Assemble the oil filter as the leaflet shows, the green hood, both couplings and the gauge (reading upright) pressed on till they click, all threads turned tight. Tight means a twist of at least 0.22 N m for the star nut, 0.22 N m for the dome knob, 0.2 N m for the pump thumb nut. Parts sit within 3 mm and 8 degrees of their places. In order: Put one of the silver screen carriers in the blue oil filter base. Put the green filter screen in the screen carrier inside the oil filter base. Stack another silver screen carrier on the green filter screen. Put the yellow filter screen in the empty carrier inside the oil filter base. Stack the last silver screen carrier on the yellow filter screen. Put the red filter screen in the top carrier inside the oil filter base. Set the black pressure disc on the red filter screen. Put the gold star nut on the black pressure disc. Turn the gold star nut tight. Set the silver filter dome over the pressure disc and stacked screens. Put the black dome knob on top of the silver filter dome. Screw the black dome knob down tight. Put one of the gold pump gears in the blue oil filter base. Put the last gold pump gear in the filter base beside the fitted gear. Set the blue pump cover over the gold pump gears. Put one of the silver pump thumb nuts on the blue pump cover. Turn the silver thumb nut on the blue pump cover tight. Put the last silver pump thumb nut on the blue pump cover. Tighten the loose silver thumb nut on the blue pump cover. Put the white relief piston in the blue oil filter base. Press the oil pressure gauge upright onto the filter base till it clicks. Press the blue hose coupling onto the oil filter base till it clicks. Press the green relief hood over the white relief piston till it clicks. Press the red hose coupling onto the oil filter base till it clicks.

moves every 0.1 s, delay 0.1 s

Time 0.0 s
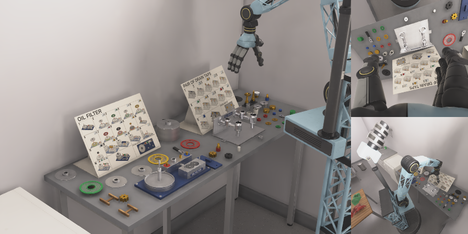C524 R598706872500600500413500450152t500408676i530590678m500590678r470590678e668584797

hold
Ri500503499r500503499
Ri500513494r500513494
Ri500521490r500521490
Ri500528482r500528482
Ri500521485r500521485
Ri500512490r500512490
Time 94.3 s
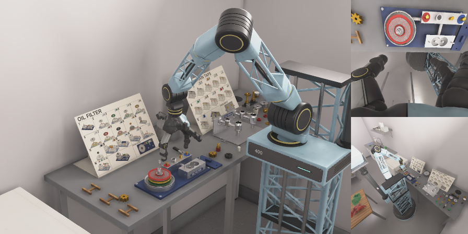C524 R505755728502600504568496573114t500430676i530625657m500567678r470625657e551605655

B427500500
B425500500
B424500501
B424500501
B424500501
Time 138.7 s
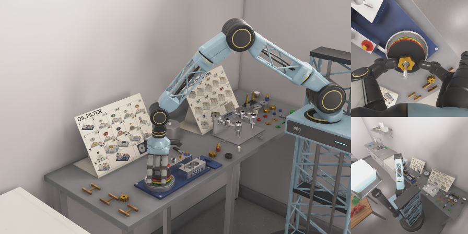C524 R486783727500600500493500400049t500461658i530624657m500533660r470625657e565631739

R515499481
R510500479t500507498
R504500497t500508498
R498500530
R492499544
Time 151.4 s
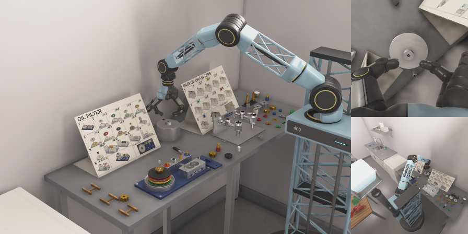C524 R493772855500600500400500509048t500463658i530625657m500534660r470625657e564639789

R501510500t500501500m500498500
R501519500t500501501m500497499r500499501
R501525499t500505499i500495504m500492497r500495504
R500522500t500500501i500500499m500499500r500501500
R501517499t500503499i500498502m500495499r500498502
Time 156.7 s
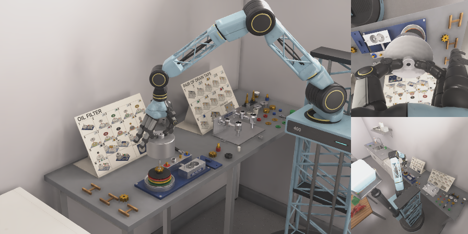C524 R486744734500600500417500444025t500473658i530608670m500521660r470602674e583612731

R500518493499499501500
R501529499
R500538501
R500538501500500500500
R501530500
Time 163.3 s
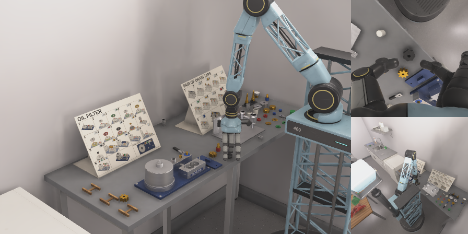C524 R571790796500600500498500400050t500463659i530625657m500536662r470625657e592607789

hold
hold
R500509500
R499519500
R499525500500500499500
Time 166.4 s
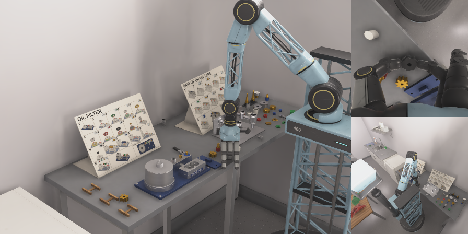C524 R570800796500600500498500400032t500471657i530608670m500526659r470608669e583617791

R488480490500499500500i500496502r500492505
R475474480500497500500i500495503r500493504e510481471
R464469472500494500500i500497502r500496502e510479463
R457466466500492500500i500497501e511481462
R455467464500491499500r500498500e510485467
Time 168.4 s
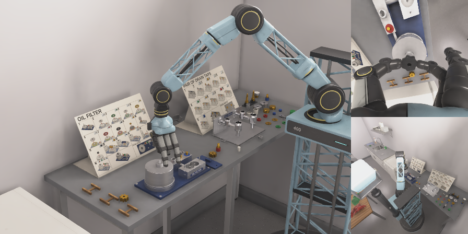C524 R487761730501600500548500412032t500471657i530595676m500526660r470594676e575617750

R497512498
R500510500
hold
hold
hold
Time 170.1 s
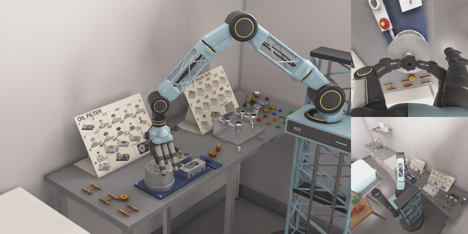C524 R485771729501600499549499413032t500471657i530595676m500526660r470594676e569624749

Rt500499500m500499500
Rm500500499
Rm500500499
Rt500499499m500501499
Rt500497500m500502500
Rt500494501i500510495m500505500r500510495
Rt500495501i500517491m500505500r500517491
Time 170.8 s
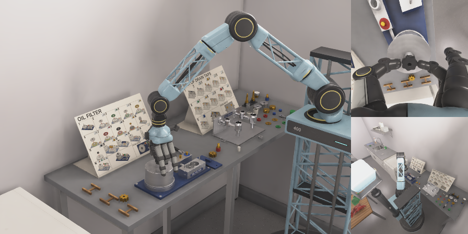C524 R485771729501600499549499413038t500468657i530595676m500529660r470594676e569624749

Rt500498500i500523486m500503500r500517491
Ri500519487r500516490
Ri500513490r500514489
Rr500512491
R501503500i500504496r500508493
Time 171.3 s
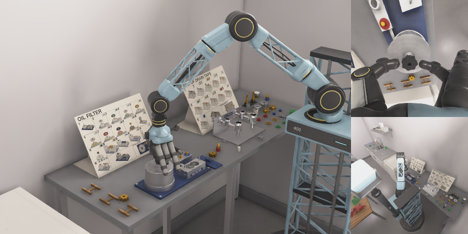C524 R485771729501600499549499413045t500465657i530620661m500533660r470616664e569624749

R502506501i500503497
R507505510501500501500i500503497
R510502519i500505496r500505496
R504499512r500505496
R493499499i500503497
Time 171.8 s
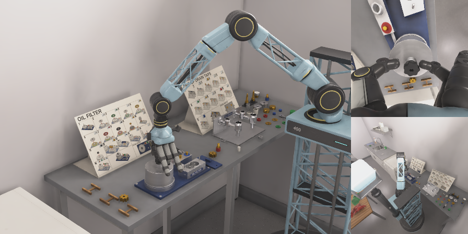C524 R488773733500600500549500413045t500465657i530622660m500533660r470620661e570623751

R483500490
R480500491
R478500498m500496499
R479500504
R480500508m500493498
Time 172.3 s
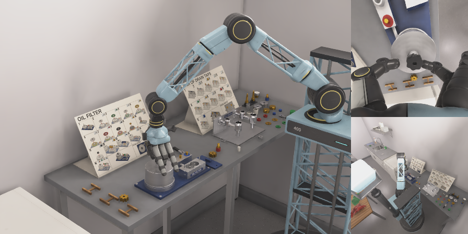C524 R481772731500600500549500413050t500465657i530625657m500538661r470624657e567627750

R487500507m500492498
R505500487m500491498
R523499468
R527499473500500500500m500496499
R521499495m500502500
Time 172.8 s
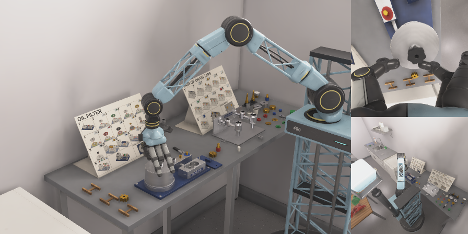C524 R480773727500600500549500413042t500465657i530625657m500530659r470624657e566629747

R518501511t500501500m500503501e509489503
R522500509m500504501e510487503
R525500501t500503500e510488500
R524501496e510488498
R521501490t500507499e508491494
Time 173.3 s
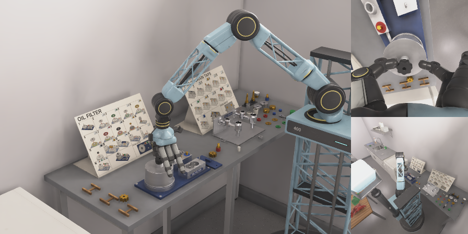C524 R490772728500600500548500412049t500460659i530625657m500532660r470625657e571622747

R513500491t500507499e505494495
R493500512t500507498e497503507
R474500532e489511518
R470500527e487514515
R477500506t500499500e490512504
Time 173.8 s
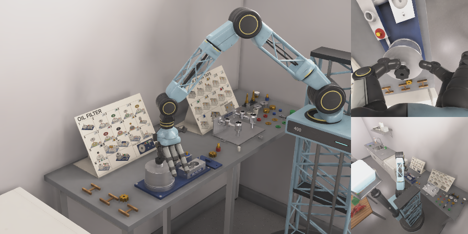C524 R491772731500600500548500412042t500468657i530625657m500533660r470625657e571621749

R483500491t500497501e492511496
R480500491e492511494
R479501498m500497500
R479500504m500495499
R481500508m500494499
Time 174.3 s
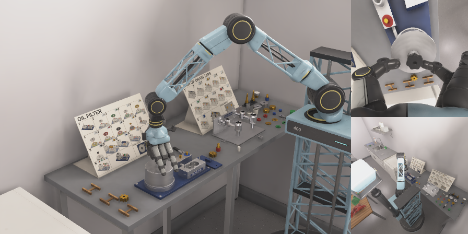C524 R481772731501600500549500413048t500466658i530625657m500537661r470625657e567627749

R487501507m500492498
R505500488m500492498
R523499468m500493498
R528499473
R522500495m500502501
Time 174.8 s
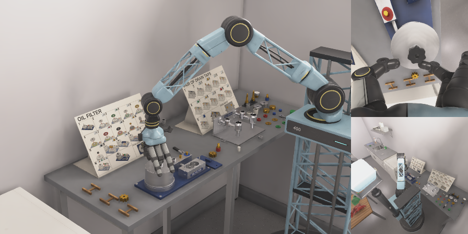C524 R480772727501600500548500412042t500465658i530625657m500530659r470625657e566629747

R518501511
R522501509m500504501
R524500501t500503499
R524500495
R521501490t500506498
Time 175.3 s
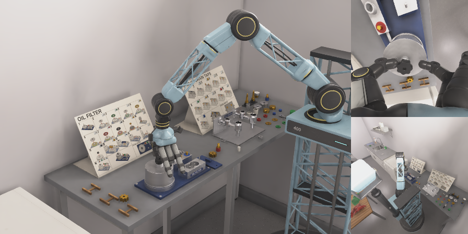C524 R490772728500600500548500412049t500460659i530625657m500532660r470625657e571622747

R514500491t500507498
R493500512t500507498
R474500532t500506499
R470500527
R478500505t500499501
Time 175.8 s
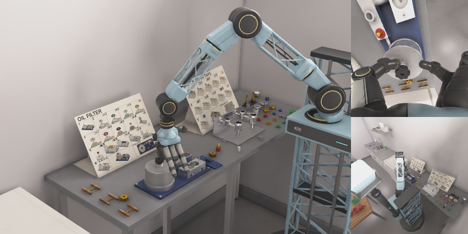C524 R491772731500600500548500412043t500467657i530625657m500533660r470625657e571621749

R484500490t500497501
R480500491
R478501499m500497499
R479500504
R482500508t500499500m500494499
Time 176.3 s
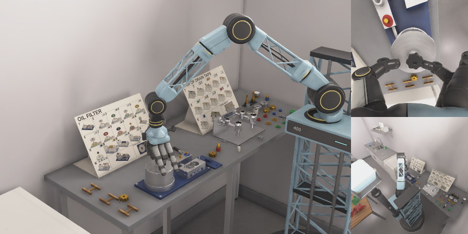C524 R481772731501600500549500413048t500466658i530625657m500537661r470625657e566628750

R487501507m500492498
R505501488m500492498
R523500468m500493498
R528499473
R521499495m500501501
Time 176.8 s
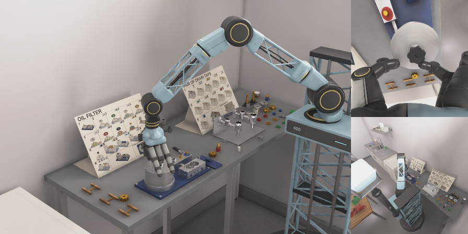C524 R480773727501600500548500412042t500465658i530625657m500530659r470625657e566629748

R518501511m500503501
R521500510
R516500504t500503500
Rt500505499
R501501497m500501500
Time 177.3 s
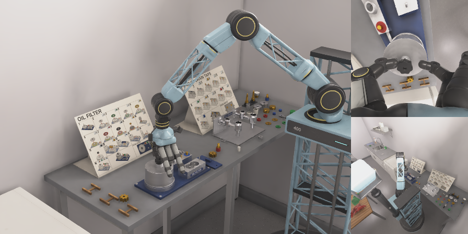C524 R489772728500600500548500413048t500461659i530625657m500532660r470625657e570623748

R501500497t500506498
R503500497t500506498
R510500495t500507498
R518500493e508492493
R520500489t500508498e509491491
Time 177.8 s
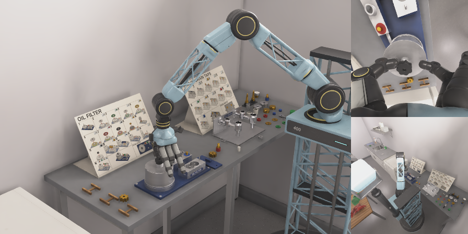C524 R490772728500600500548500412048t500462659i530625657m500533660r470625657e571622748

R514500489e506494493
R492500511t500507498e497502506
R474500532e489511518
R469500527t500502499e487514515
R477501506t500498500e490513503
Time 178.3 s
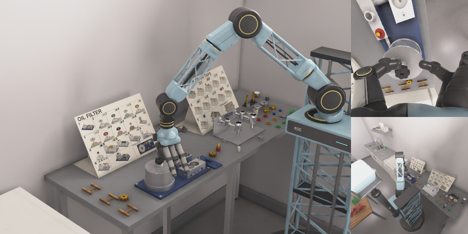C524 R491772731500600500548500412040t500470657i530625657m500533660r470625657e571621749

R483500490t500496501
R481500491t500495501m500497500
R479501499m500497500
R479500504t500497501m500496500
R481500508m500494499
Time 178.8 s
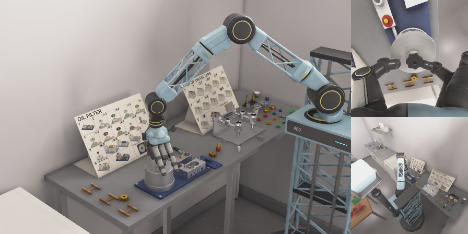C524 R481772731501600500549500413048t500466657i530625657m500537661r470625657e567628749

R487501507m500492499
R505500488m500492498
R523500468
R527499473
R521499495m500502500
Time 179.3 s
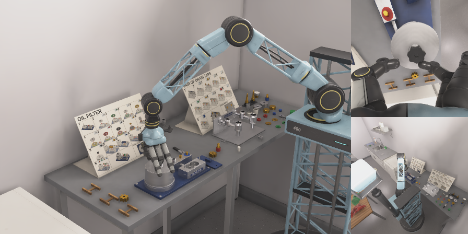C524 R480773727501600500548500412042t500465658i530625657m500530660r470625657e566629747

R518500511
R522500510t500503499m500503501
R524500502t500504499
R524500496
R521500490t500507498m500501500
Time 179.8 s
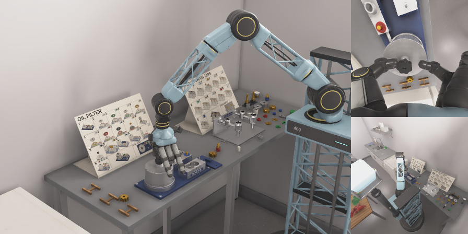C524 R490772728500600500548500412049t500460659i530625657m500532660r470625657e571622748

R515500491t500507498
R502500508t500507498
R488500525
R475501518t500502500
R470503498t500498501
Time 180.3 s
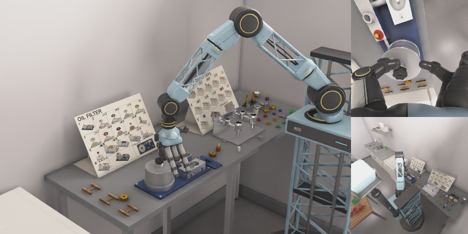C524 R494772730500600500548500412042t500467657i530625657m500533660r470625657e573620749

R478503488t500497501
hold
hold
R501499500
Rt500503500m500498500
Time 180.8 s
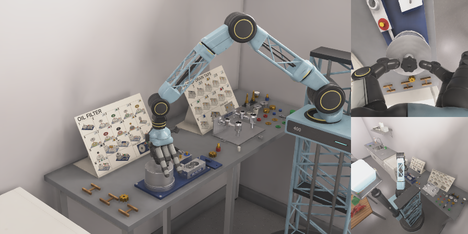C524 R486773729501600500548500412044t500465658i530625657m500533660r470625657e568625749

Rt500506500m500495500
Rt500506500
Rt500501500m500495500
Rt500499500m500495500
Rt500500499m500499500
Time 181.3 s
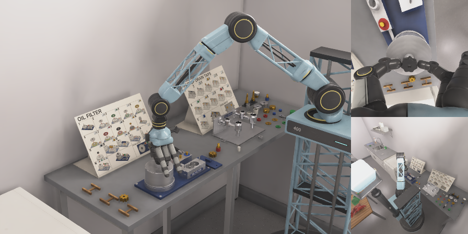C524 R486773729500600500548500412037t500469658i530625657m500529660r470625657e568625749

Rt500507497i500496503m500490495r500498502
Rt500514494i500493506m500481490r500495505
Rt500518492i500493506m500475486r500492507
Ri500492506r500492507
R500499499500502500500t500518493i500492506m500475487r500492506
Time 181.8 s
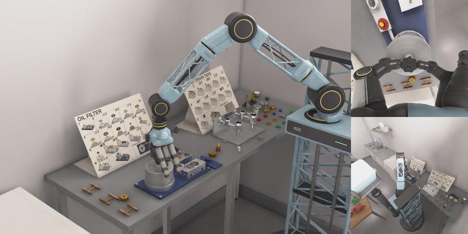C524 R486773729500600500548500413032t500470657i530619661m500526659r470620661e568625749

R500499499500510500500t500517493i500492506r500491506
R500499499500519500500i500492505r500493505
R500499499500524500500i500492505r500492505
R500499499500525500500i500492505r500492505
R500499499500525500500i500492505r500494503
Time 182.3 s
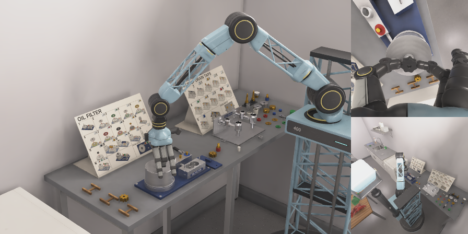C524 R486773729501600500528500404032t500471657i530608670m500526659r470609669e569625746

R500499499500524500500i500492504r500495503
R500499499500516500500i500494503r500496502
Ri500495502r500495502
Ri500496502r500497501
Rr500497501
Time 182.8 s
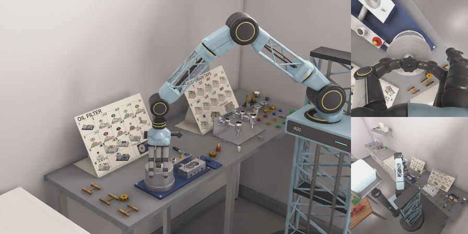C524 R485773729501600500497500400032t500471657i530598675m500526659r470600674e569625742

R500499499500502500500t500517492r500496502
R500499499500509500500
R500499499500517500500
R500499499500521500500e503500486
R500499499500520500500
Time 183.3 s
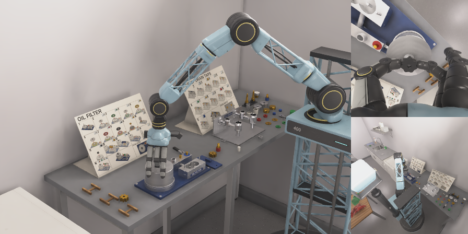C524 R485773729501600500482500402032t500471657i530595677m500526659r470595677e569625740

R500499499500513501500
R500499499500506501500
hold
hold
R500499499500508500500
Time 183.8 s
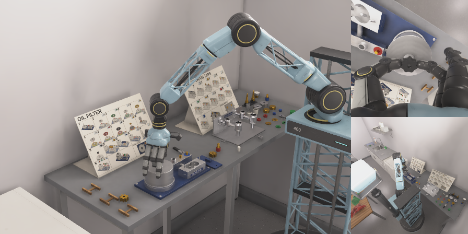C524 R485773729500600500468499405032t500471657i530595677m500526659r470594677e570625737

R500499499500513500500
R500499499500511500500
hold
hold
R500500499t500513495m500480491
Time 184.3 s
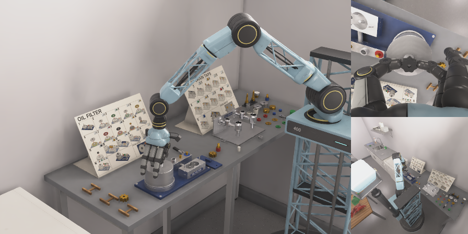C524 R485773729500600499457499410032t500471657i530595677m500526659r470594677e570625735

Rt500504498m500493497
Rt500499500m500499500
Rm500501500
R500501500
R500500500t500500499m500501500
R500492500t500498500m500502500
R500484499t500493501i500510495m500507500r500510495
R499479499t500493502i500517491m500508500r500517491
R496480497i500519489m500505500r500521487
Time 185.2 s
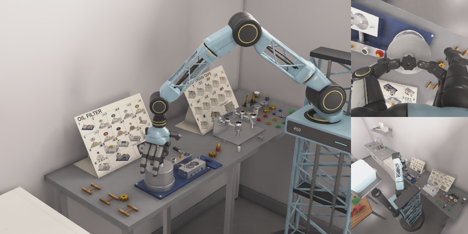C524 R485770729500600499456499410040t500466658i530596676m500530660r470596676e572624735

R484485490t500499500i500516489r500519487
R471492481501501499500i500513490r500513490
R458501472501502499500i500511491r500510492
R451511466500503500500
R452522464
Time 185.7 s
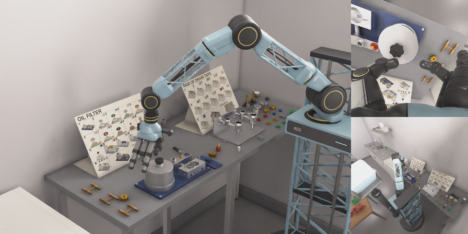C524 R475764722501600500455500411049t500462658i530620661m500535660r470621660e569628732

R456531465500502501500i500502498e469557489
R461537468500502501500r500501499e471559493
R465538474499503501500e475560493
R474535480
R482530485
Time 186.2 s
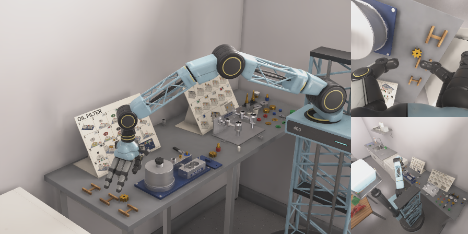C524 R453779705501600500451501413049t500463658i530624657m500535660r470624657e554658726

R490523492
R496519498
R499511500500500501500
hold
hold
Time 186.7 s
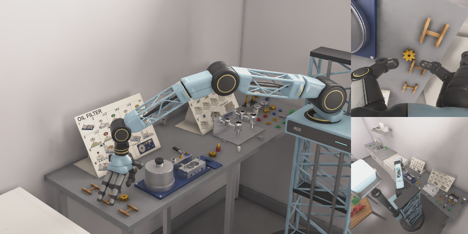C524 R448791701501600500450500413049t500463658i530624657m500535660r470625657e550672724

hold
hold
R500509500
R500518499
R500523499
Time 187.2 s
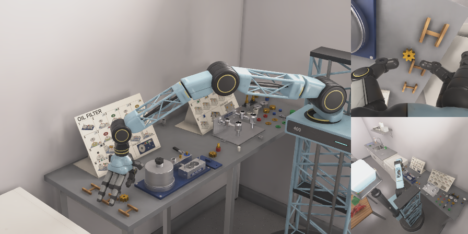C524 R448791701500600500450500413049t500463658i530624657m500535660r470625657e550673723

R500519500500500501500
R501514500
R500510500
R500506500
hold
